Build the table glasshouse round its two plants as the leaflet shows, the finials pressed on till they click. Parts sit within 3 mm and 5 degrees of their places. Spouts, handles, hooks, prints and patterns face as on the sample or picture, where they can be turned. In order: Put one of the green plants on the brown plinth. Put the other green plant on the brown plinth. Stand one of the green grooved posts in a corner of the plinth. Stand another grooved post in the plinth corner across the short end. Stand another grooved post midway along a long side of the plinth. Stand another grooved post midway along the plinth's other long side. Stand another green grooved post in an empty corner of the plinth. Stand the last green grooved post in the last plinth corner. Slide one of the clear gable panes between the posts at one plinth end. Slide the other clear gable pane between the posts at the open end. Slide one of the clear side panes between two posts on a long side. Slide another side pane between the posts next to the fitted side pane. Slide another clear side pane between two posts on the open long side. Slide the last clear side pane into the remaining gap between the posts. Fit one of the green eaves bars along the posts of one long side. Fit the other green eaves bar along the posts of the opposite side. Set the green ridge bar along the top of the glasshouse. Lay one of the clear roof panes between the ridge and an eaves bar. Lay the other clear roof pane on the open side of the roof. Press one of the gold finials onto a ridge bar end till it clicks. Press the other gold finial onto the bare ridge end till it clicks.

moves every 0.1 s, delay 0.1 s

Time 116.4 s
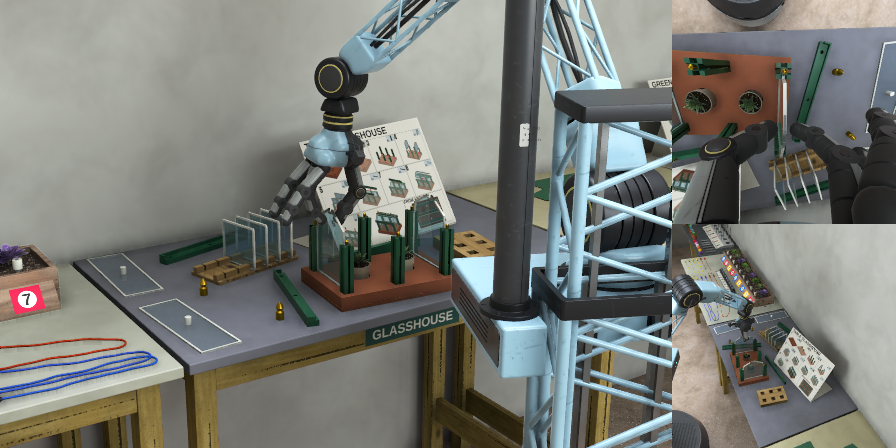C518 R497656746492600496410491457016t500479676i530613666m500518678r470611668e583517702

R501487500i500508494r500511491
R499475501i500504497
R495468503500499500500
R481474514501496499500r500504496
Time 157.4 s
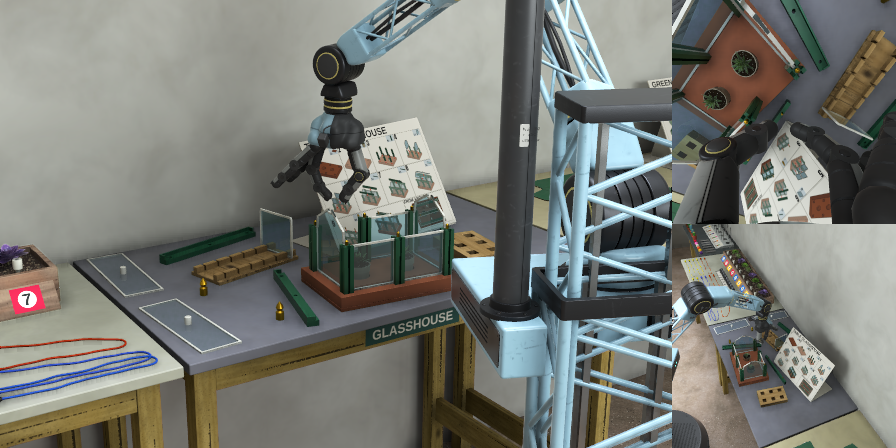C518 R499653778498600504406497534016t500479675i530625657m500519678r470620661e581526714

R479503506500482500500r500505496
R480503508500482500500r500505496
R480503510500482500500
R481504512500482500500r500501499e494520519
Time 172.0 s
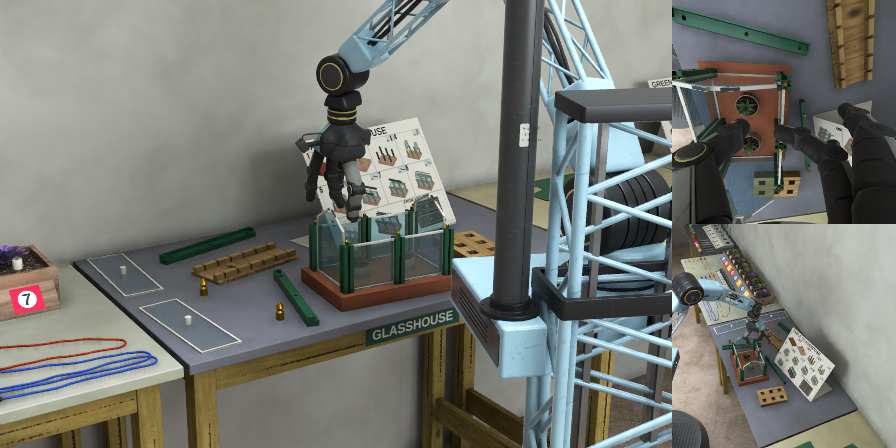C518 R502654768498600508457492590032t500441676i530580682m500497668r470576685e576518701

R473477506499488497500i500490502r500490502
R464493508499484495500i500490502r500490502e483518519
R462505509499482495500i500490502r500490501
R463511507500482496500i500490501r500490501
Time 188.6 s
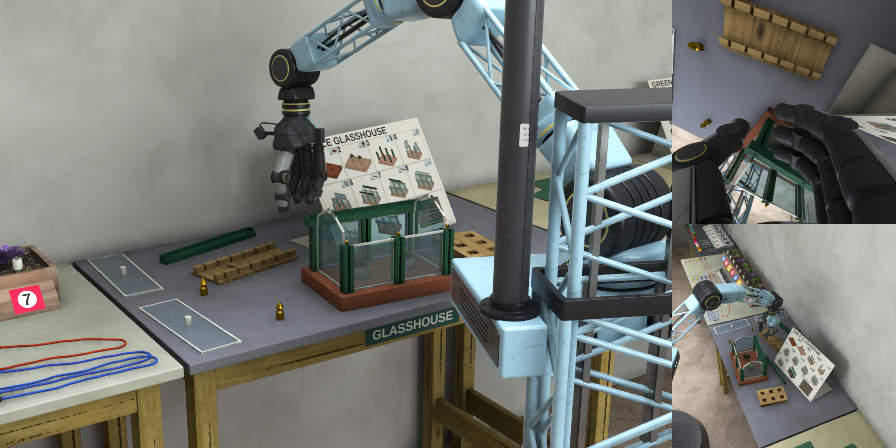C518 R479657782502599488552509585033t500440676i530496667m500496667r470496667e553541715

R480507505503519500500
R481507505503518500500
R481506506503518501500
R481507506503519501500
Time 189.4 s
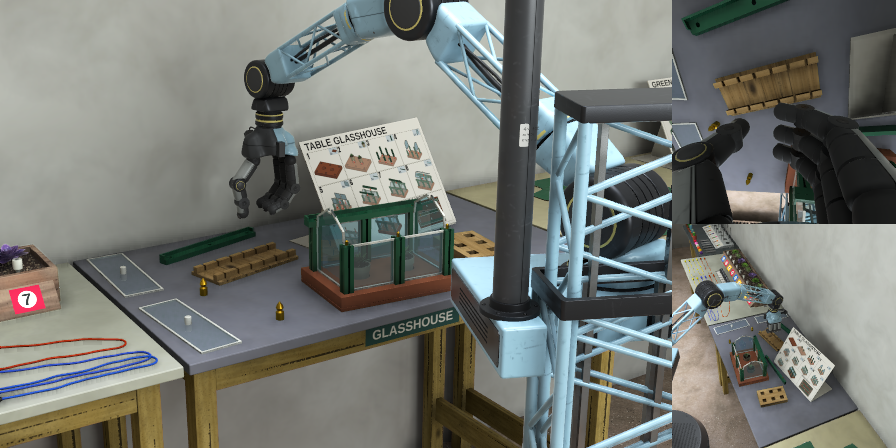C518 R463663787497600496589505546033t500440676i530496667m500496667r470496667e540549713

hold
R501499500
R499500500500501500500
R493502504501507501500
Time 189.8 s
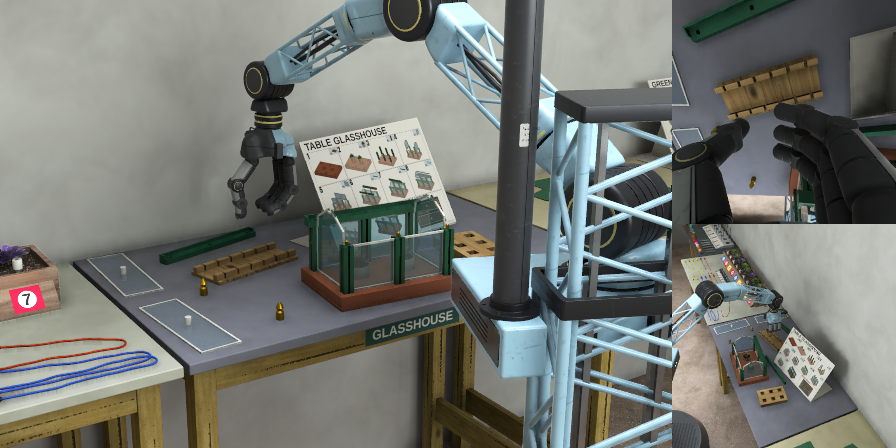C518 R462664787496600497590505544033t500440676i530496667m500496667r470496667e539549712

R486505508502514501500
R483508510502518502500
R483508510501519502500
R485506513501519502500
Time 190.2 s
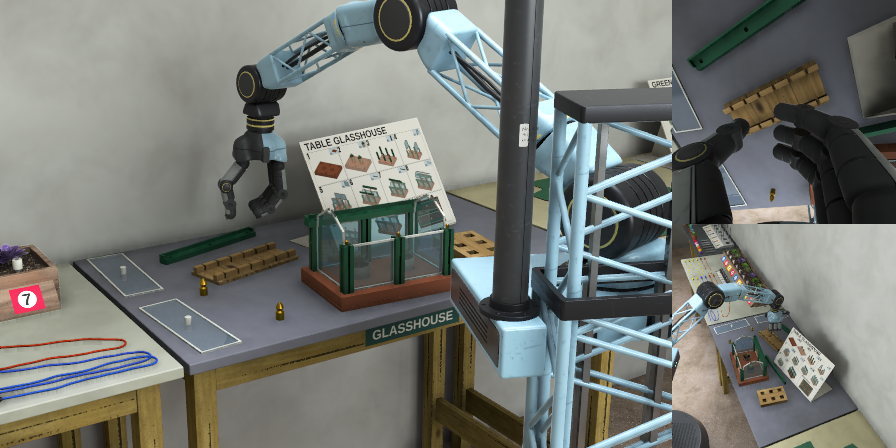C518 R457666790494600500597506525033t500440676i530496667m500496667r470496667e535553712

R484507513502519502500
R483508513502519503500
R484507514502519503500
R485507515502518503500
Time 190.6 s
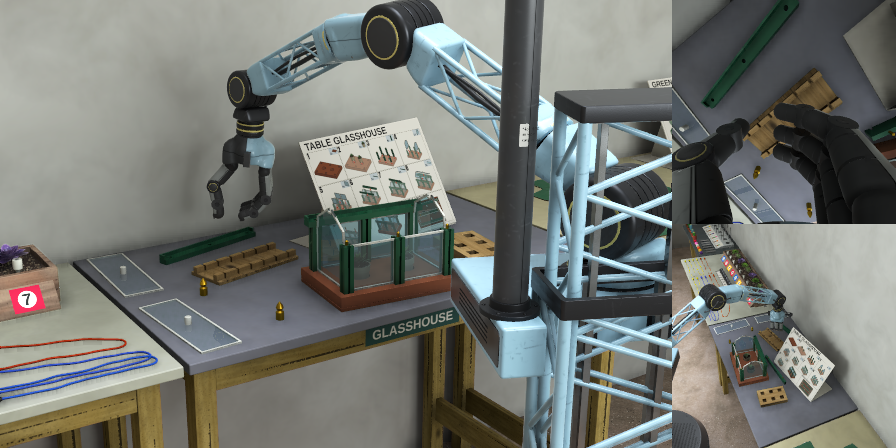C518 R450669796491600504600509496033t500440676i530496667m500496667r470496667e530560713

R485508514501518503500
R485508515501519504500
R485508516501519504500
R485509514501518504500
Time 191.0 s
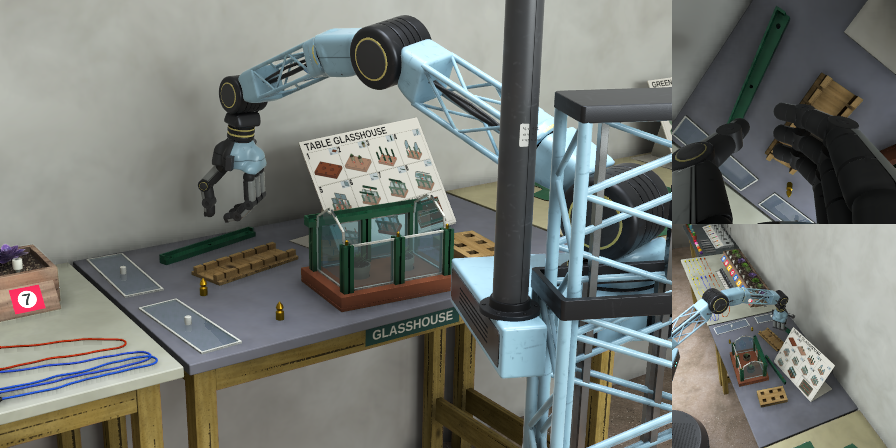C518 R443672803489599508594513469033t500440676i530496667m500496667r470496667e525569714

R485510514501518504500
R485511514501518505500
R486512514501517505500
R488513512501514504500
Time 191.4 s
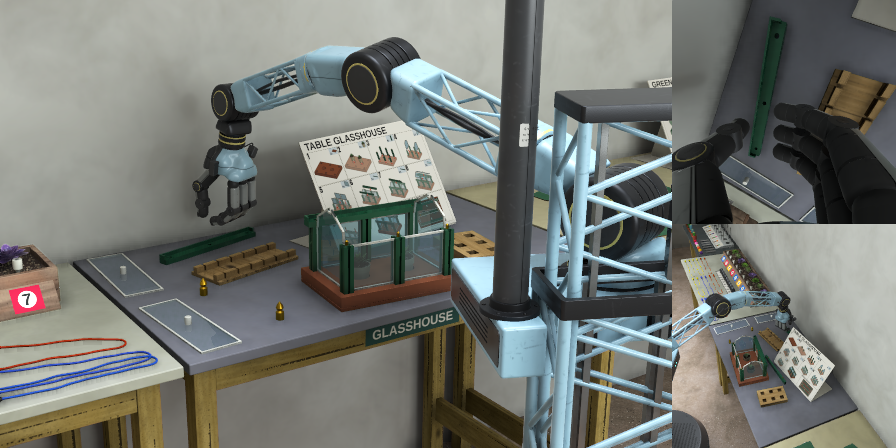C518 R436677809486598512581519445033t500440676i530496667m500496667r470496667e521580716

R491513509500511503500
R494512506500507502500
R497509504
R499504501501501501500
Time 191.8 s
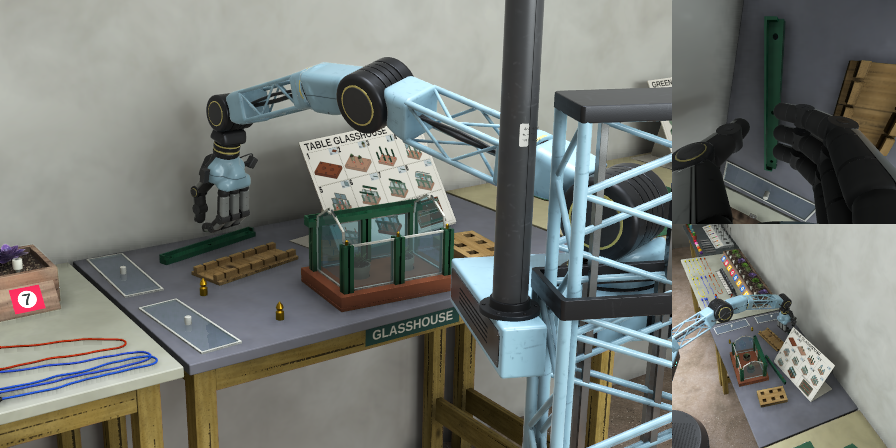C518 R432682812484598514572521434033t500440676i530496667m500496667r470496667e519589718

hold
hold
hold
hold
hold
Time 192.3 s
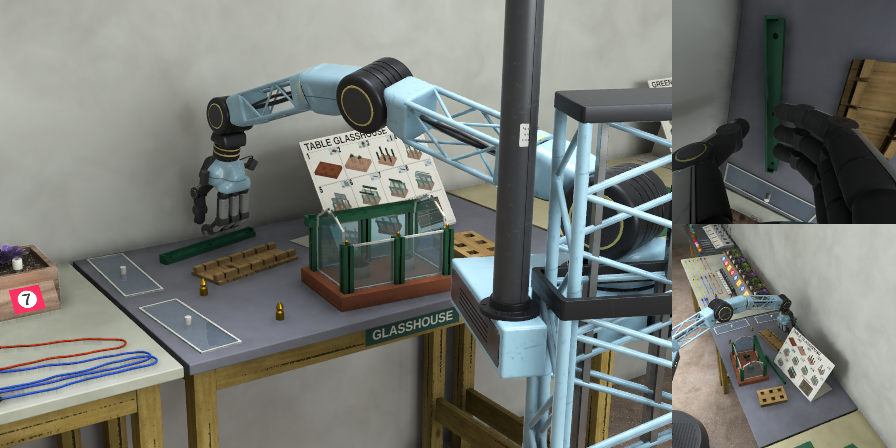C518 R432683812484598515572522434033t500440676i530496667m500496667r470496667e518589718

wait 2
R500505501
R501511502
R501517502
R500519501
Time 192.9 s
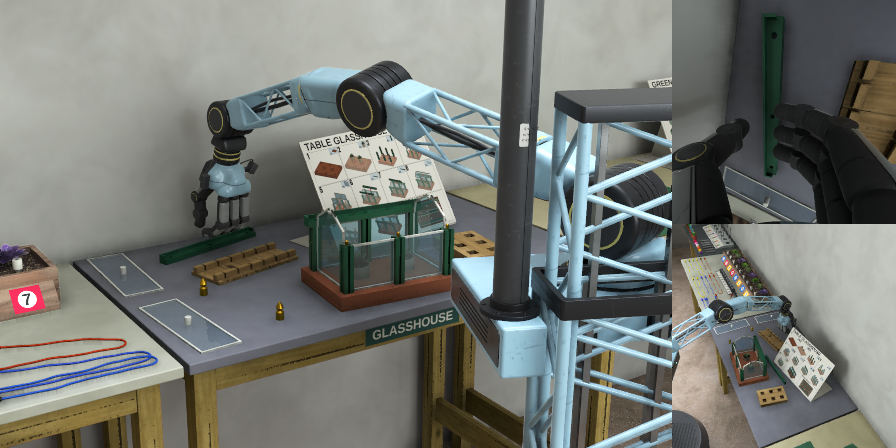C518 R432686813484598515572522434033t500440676i530496667m500496667r470496667e518591718

R500519500
R500517500
R500514500
R500510500
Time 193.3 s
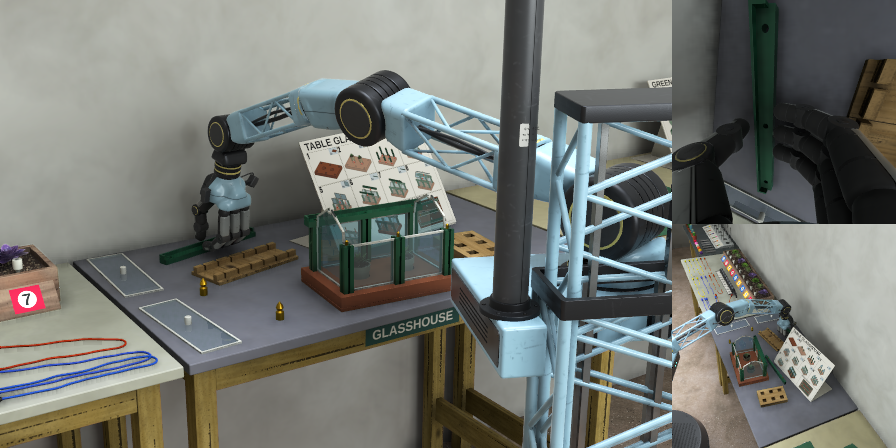C518 R432694813484598515572522434033t500440676i530496667m500496667r470496667e518596719

hold
hold
hold
R500500500
Rt500512500
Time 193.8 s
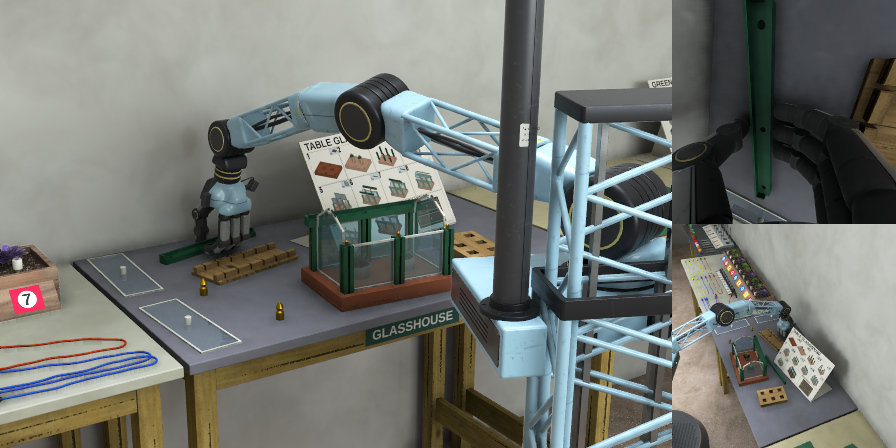C518 R432696813484598515572522434033t500440676i530496667m500496667r470496667e517597719

hold
Rt500512500
Rt500512499
Rt500512499
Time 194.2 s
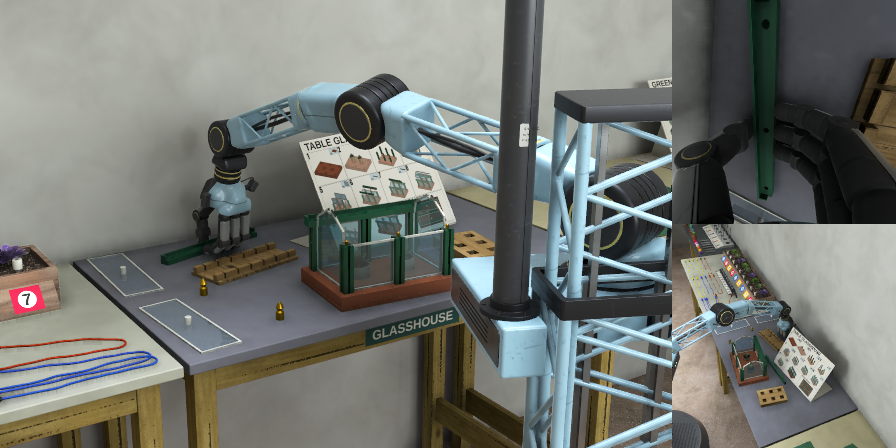C518 R432696813484598515572522434022t500451676i530496667m500496667r470496667e517597719

Rt500511499
Rt500511498i500498500m500499499r500499499
Rt500511499i500497499m500497499
Ri500496498m500496498r500497498
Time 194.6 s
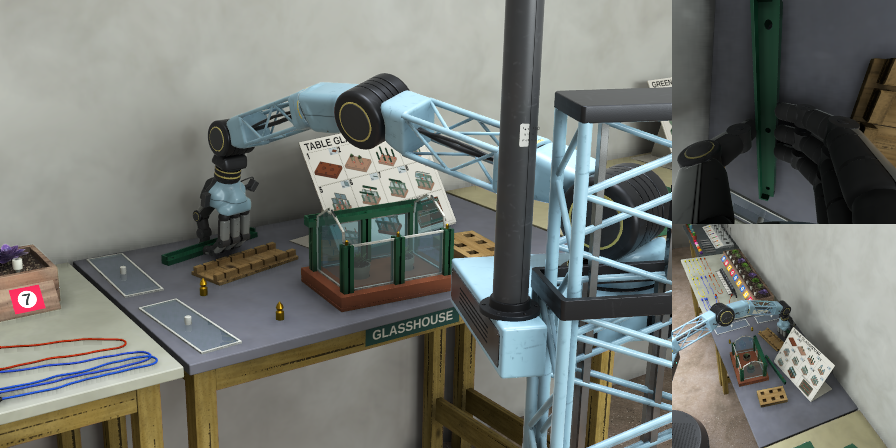C518 R432696813484598515572522434019t500455676i530498668m500498668r470497668e517597719

Ri500495497m500495498r500496497
Rm500495497r500495497
hold
hold
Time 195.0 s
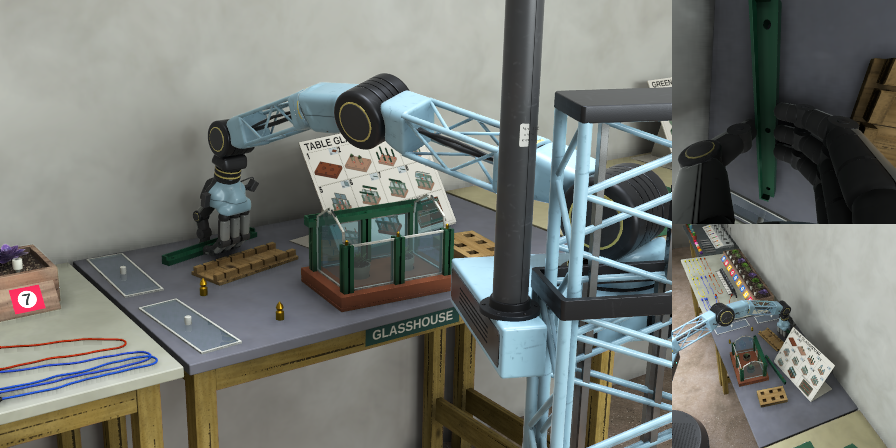C518 R432696813484598515572522434018t500455677i530497667m500497667r470497667e517597719

R500494500
R501487499
R502476495500498500500
R504468490500494499500
R507470482500489497500
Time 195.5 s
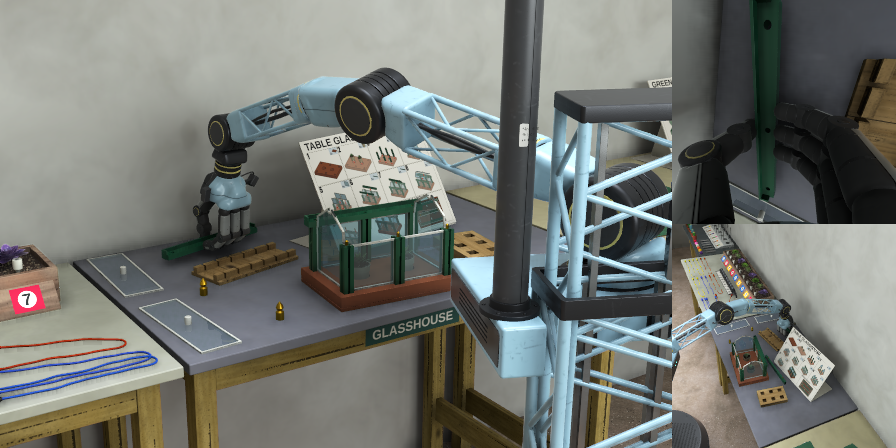C518 R432691812484598515572522435018t500455677i530497667m500497667r470497667e518593718

R510477475500485496500
R511483471500483496500
R512484469500482496500
R512486468500481495500
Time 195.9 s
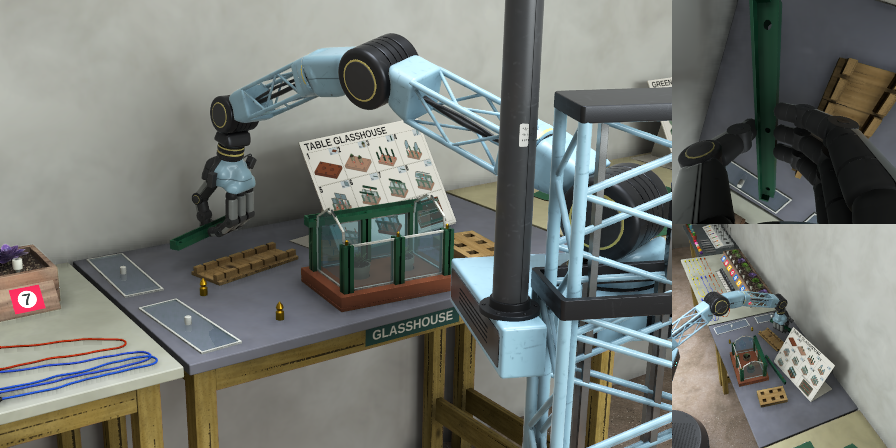C518 R436681802485598512585519451018t500455677i530497667m500497667r470497667e520576713

R512486468500481495500
R512487468500481496500
R513486469500481496500
R513486470499481496500
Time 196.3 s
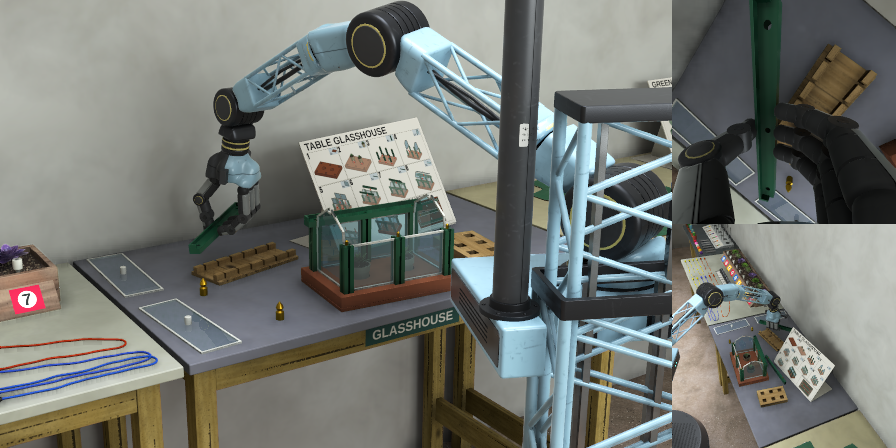C518 R442675789488599509596514477018t500455677i530497667m500497667r470497667e523560706

R513486471499481496500
R515486473499481497500
R515486473498481497500
R516486475498481497500
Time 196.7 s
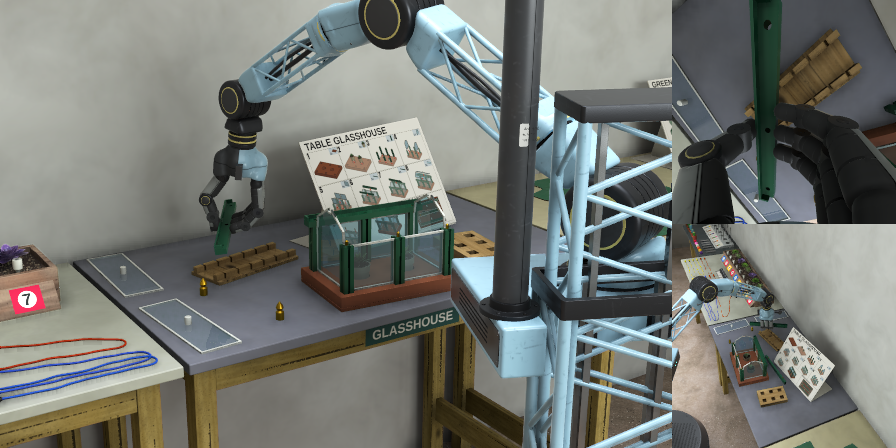C518 R448669776490599506599509505018t500455677i530497667m500497667r470497667e529548701

R517487476499481497500
R518486477499482497500
R519486477498482497500
R519487479498481498500
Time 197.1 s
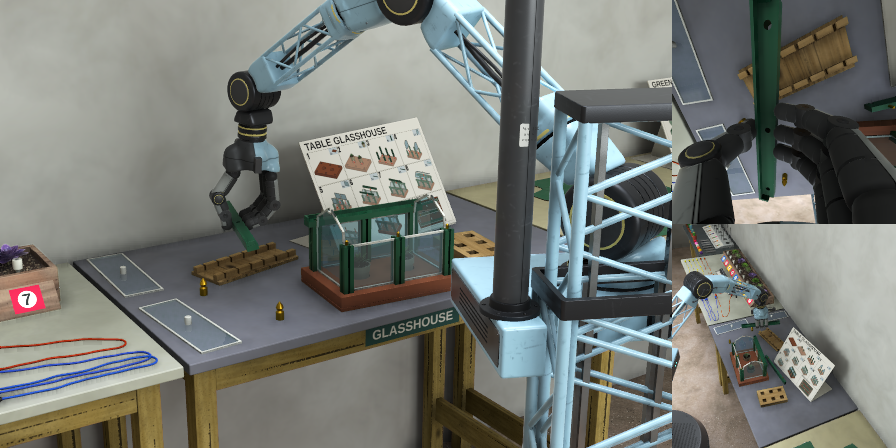C518 R455664765493600503594506533018t500455677i530497667m500497667r470497667e536539697

R520486480498481498500
R522486482498481498500
R522486483498481498500
R523486485498481498500
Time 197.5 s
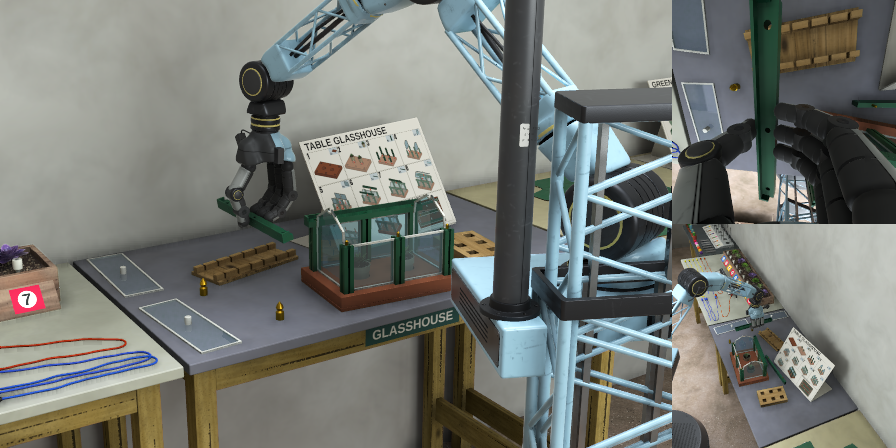C518 R464658757496600499581504558018t500455677i530497667m500497667r470497667e544530694

R523487487498482499500
R514492492498489499500
R506497498
hold
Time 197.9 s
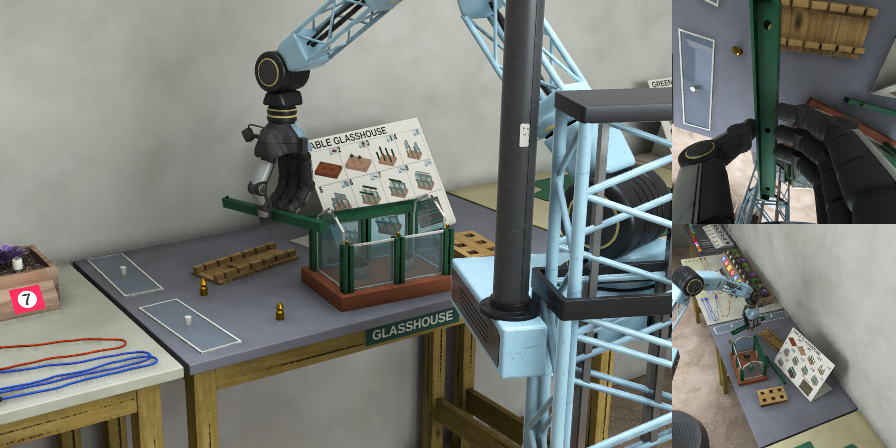C518 R473653751498600496565504576018t500455677i530497667m500497667r470497667e552524693

hold
R511494496499492500500
R522489491498484499500
R529485491497481499500
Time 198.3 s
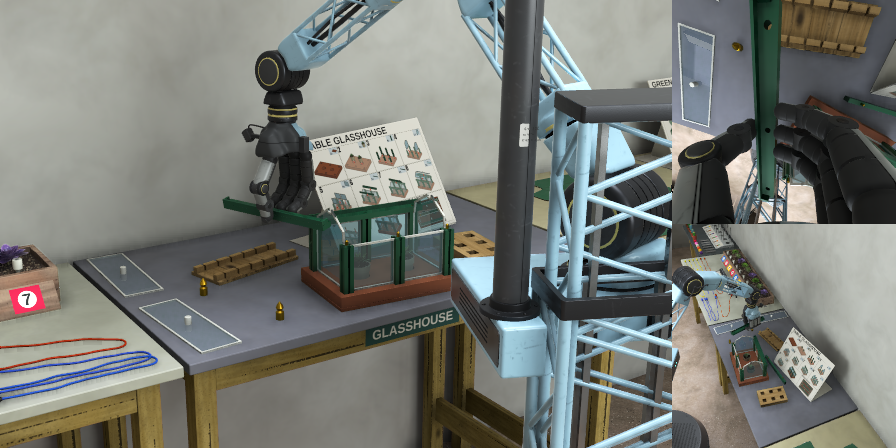C518 R474653751499600495562505579018t500455677i530497667m500497667r470497667e553524693

R529486492497481500500
R530487495497481500500
R532486496497481500500
R533486498497481500500
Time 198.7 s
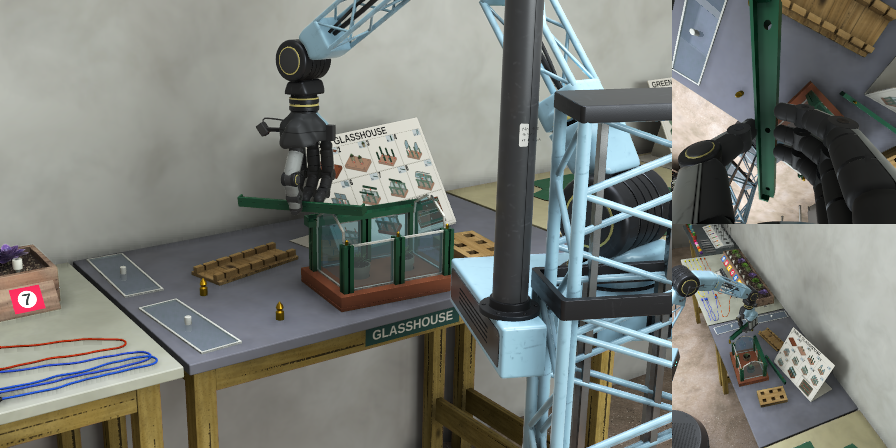C518 R487647747501600491537508593018t500455677i530497667m500497667r470497667e563518691

R534487499497481500500
R535487500497481500500
R534486500496481500500
R534487500496481500500
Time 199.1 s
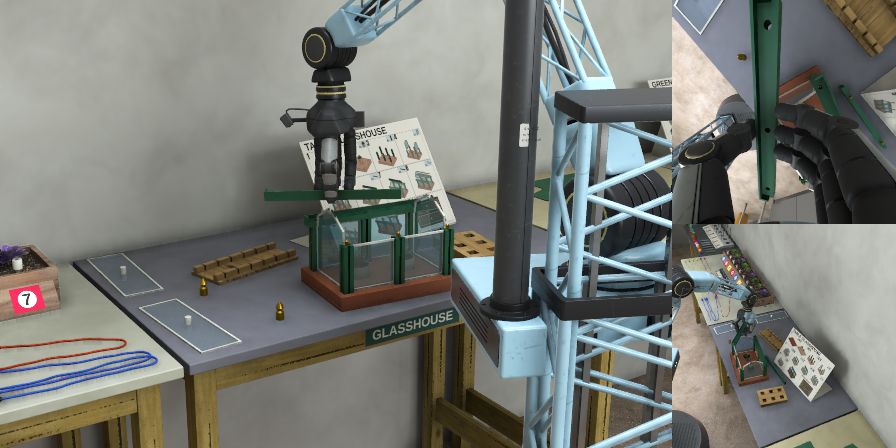C518 R501641747503599488509511599018t500455677i530497667m500497667r470497667e573513689

R534486500496481500500
R535487499496481500500
R534488500496482501500
R533495500496482501500
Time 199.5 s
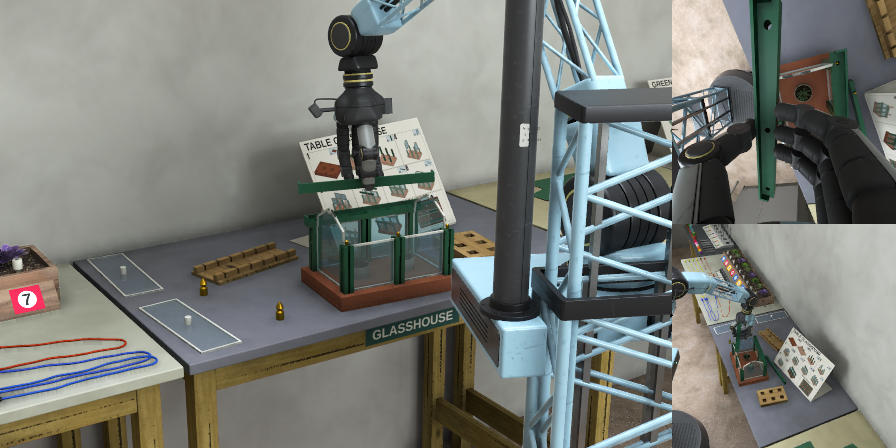C518 R516635747506599484481517597018t500455677i530497667m500497667r470497667e582509687

R532505500496482501500
R522525500497488500500e507504512
R510541500499495500500
R502544501
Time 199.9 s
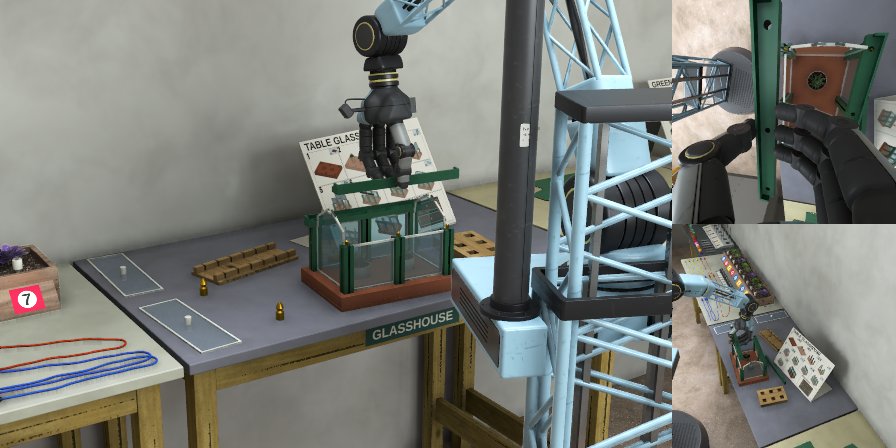C518 R529638747509598481458521588018t500455677i530497667m500497667r470497667e587508687

R500535500
R500523500500500500500
R500514500
R500506500
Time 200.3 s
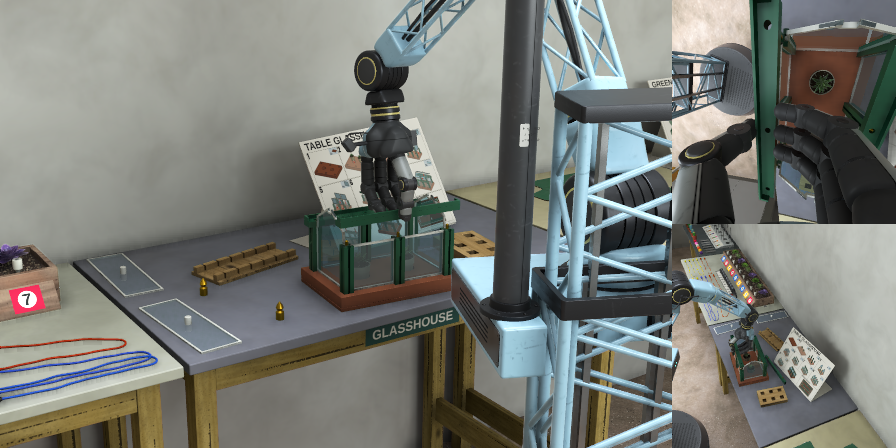C518 R529654747509598481457521588018t500455677i530497667m500497667r470497667e584513695

hold
hold
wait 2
R500501500499500500500
R499504500498500499500
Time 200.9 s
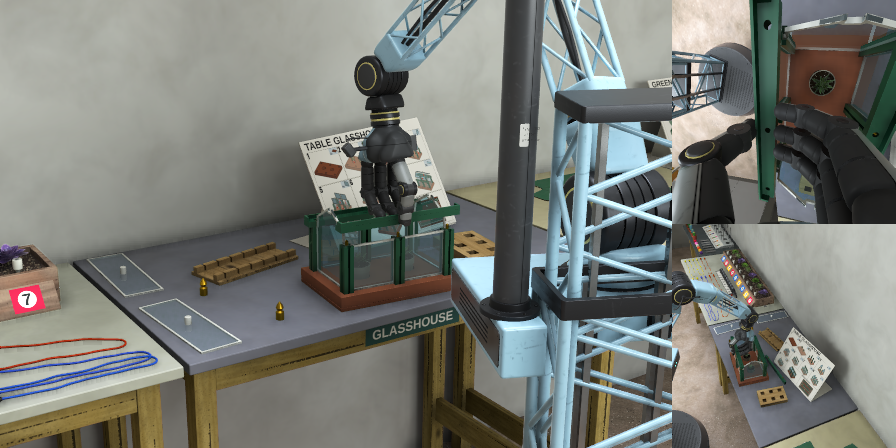C518 R529655747509598481457521588018t500455677i530497667m500497667r470497667e584513696

R500505500
R500506500
R501506499
R500508500
